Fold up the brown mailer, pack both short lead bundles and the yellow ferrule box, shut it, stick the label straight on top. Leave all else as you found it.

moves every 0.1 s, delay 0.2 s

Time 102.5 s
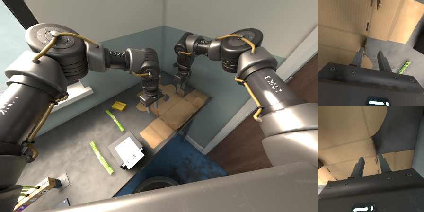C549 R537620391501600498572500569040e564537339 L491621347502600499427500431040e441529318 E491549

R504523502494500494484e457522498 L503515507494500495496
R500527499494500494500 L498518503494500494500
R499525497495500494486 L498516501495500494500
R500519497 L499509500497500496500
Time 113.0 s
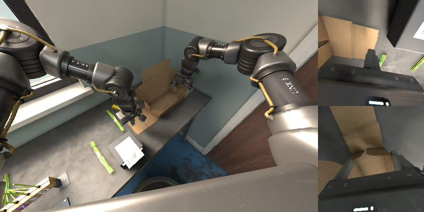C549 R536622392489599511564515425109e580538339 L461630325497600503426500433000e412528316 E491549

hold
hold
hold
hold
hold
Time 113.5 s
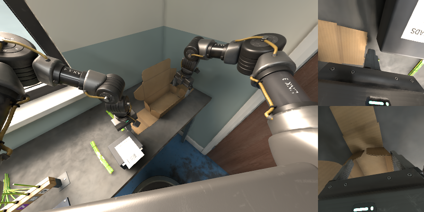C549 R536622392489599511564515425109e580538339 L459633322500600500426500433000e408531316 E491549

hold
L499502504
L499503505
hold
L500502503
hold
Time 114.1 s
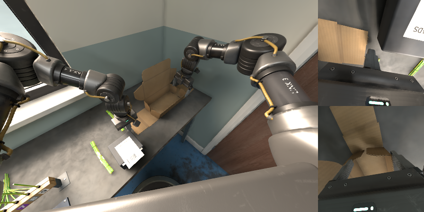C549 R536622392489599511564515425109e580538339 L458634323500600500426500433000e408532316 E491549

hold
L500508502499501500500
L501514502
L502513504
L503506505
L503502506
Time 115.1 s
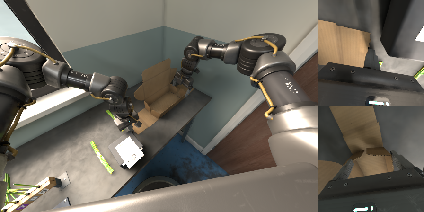C549 R536622392489599511564515424109e580538339 L460637324499600500425499434000e411534318 E491549

L504489506514500509500
L505488508516501508500
L506488509516501506500e535482500
L507488510514501502500e525485499
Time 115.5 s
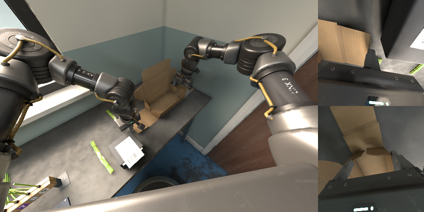C549 R536622392489599511564515424109e580538339 L460633325487598515425500434000e422529319 E491549

L508489511512501498500
L509492513510500494500
L510494514509499492500
L512495519509499491500
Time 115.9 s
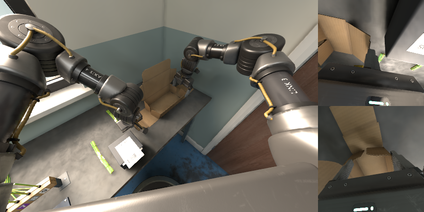C549 R536623392489599511564515424109e580539340 L462628327485594532425510435000e428524318 E491549

L514497525509500490500
L515497527507500491500
L517494525506501493516
L516488522504501497500
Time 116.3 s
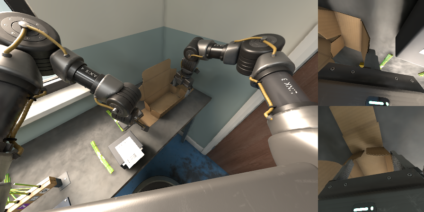C549 R535622392489599511564515425109e580539339 L467626333496590543428527436000e424525318 E491549

L515481521503500500536
L515481522502500501500
L516485523502500502537
L516492524503499502500
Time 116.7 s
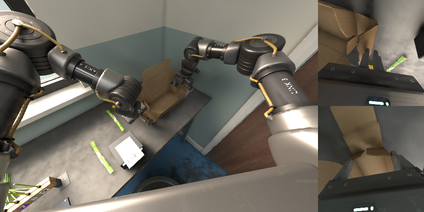C549 R536623392489599511564515424109e580539339 L473620341499588548428532438027e427522317 E491549

L518498524503499503522e526499500
L517503524504499504500e530503501
R500512499496499497496 L517506524505499505494e532506501
R499512500 L516507522505499504500
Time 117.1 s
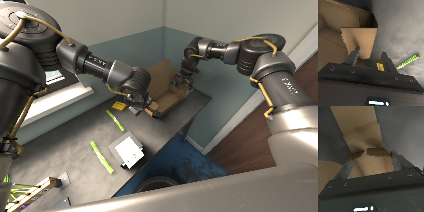C549 R536622392489599511564515424109e580538339 L480616349496586551428533439070e436521317 E491549

R498512501496499497491 L515507520504499503479
R497512502 L513506516503499503500
R498512501496500497496 L511506512
R498512501 L507505508
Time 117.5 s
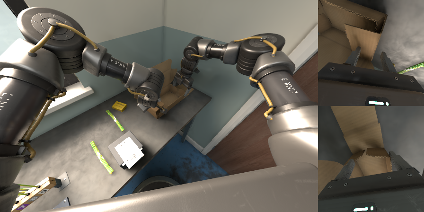C549 R535622392490599511564515425100e579538339 L486617357490582556427533440049e447524317 E491549

R498512501
L500503503500500500500
hold
hold
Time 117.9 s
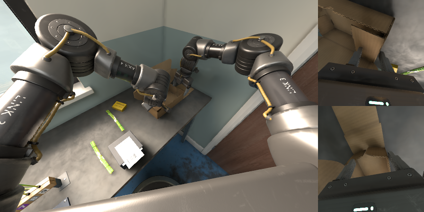C549 R535622393490599511564515424095e578538340 L489618359489581557427532440050e449525318 E491549

hold
hold
L499509505497501502500
L498515507495501504500
L498519507494500506500
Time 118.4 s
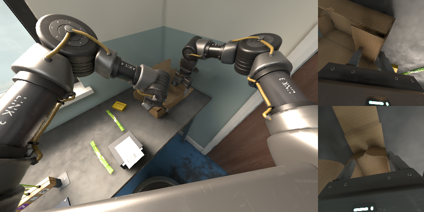C549 R535622393490599511564515424095e578538340 L489618359489581558427532440050e449526318 E491549

R499512500496499498505 L499518505493498507495
L500517502492497507500
R499512501 L499517501492497508490
L499516500492497507490
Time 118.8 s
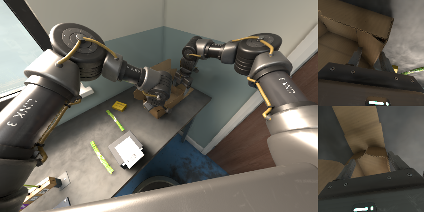C549 R535622393490599511564515425095e578538340 L489624360481584550425521437050e455531318 E491549

R498513501 L499516501493498506490
L498513500494498505490
L498512500496499504490
L496510499497499503490
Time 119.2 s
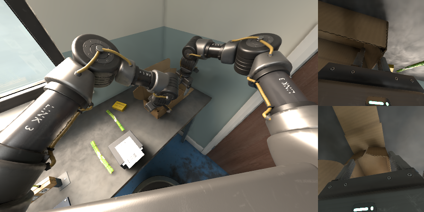C549 R535622394490599511564515425099e577539340 L487629359470586541426506433031e462535317 E491549

L495510497497499502490
L496508498498499501486
L497507500498500500500
L499506502
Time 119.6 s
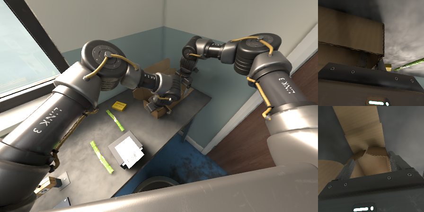C549 R534622394490599511564515425099e577538340 L486631357465586537427500431015e463537317 E491549

L499507502
L499511502
L499515502499500500497
L500517503
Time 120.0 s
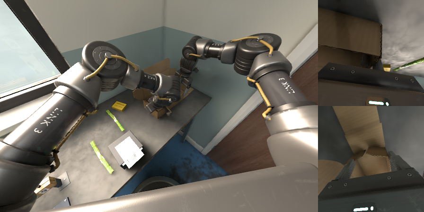C549 R534622394490599511564515425099e577539340 L485631357465586537427500431011e463537317 E491549

L500517503
L500517503
L499519503
L499519504
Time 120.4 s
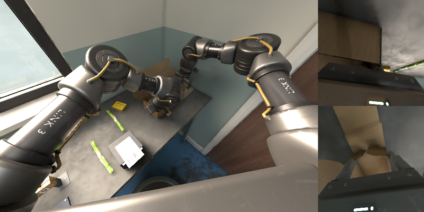C549 R535622394490599511564515425099e577539340 L485634357465587536428500431009e463539318 E491549

hold
hold
R499513501
L498516505
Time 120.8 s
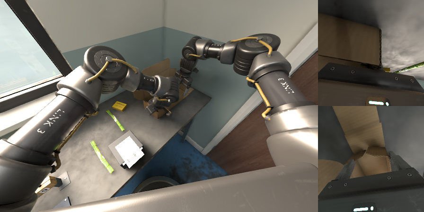C549 R535622394490599511564515424099e577539341 L486635357467588534428500431010e462540318 E491549

hold
hold
R499501500496499498503 L498514504501501502495
R503491499495499497462 L499511504501501502495
R521488500493497494500 L499511504501501502495
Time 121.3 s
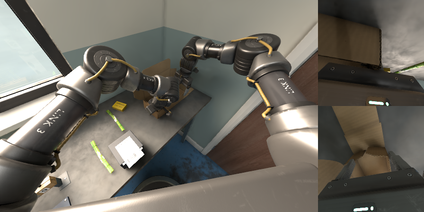C549 R535622394490599511564514424099e577539341 L486635357467588534428500431010e462540318 E491549

R539492501491495491460
R535511501493496493469
R514526502
R497526498
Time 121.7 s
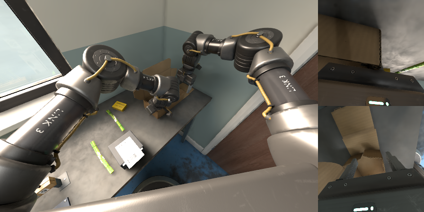C549 R544618392498600501568502427068e574536340 L486635356468589533427500431009e462539318 E491549

R489515495500500500495
R483506487
R480504482499500500476e503495499
R480502481e502494499 L498510504
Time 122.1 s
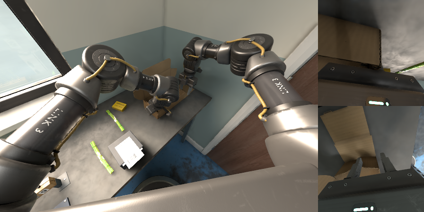C549 R543625390499600500569501427054e575539340 L486635356468589533427499432009e462539317 E491549

R484501484499500500470
R489501487
R494501490
R496502495e502495499
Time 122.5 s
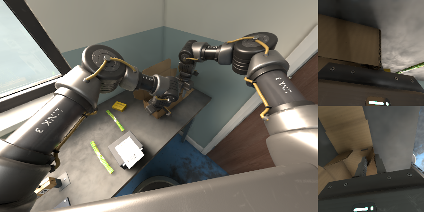C549 R537626382500600500568500427012e576538340 L486635356468589533428499431009e461539317 E491549

R499502500500500500519e499492499
R501499505
R502494509500500500531 L498510504
R504485514
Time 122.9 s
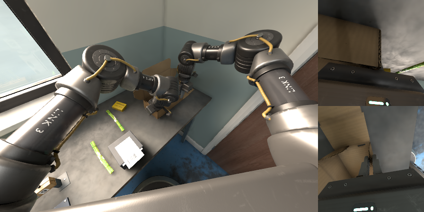C549 R535626380500600500569500427021e576536339 L486635356468589533427499432009e462539317 E491549

R505478517499497500492 L498509504
R507480517499486500500 L498504504
R509488514500475500481 L497500503e505497498
R510494512500468500500 L494499497e500495499
